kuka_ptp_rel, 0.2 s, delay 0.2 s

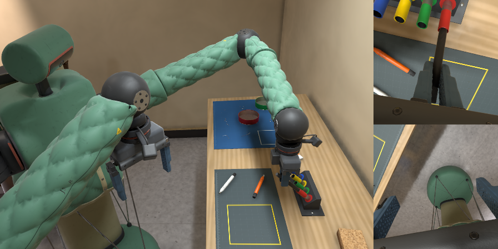R joints 94 22 -62 118 108 -113 101, 541 44 330, 0 0 -100, 0 -100 0, 110. L joints -48 111 46 117 100 -81 87, 654 445 120, 0 0 -100, 71 -70 0, 10. Torso joints 528. Camera 974 -157 759, -67 52 -54, 65 75 -9

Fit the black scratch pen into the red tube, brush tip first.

L: PTP_REL {A1 -0.27, A2 0.09, A3 -0.19, A4 -0.39, A5 -0.14, A6 0.34, A7 -0.33}
L: GRIP(0.0)
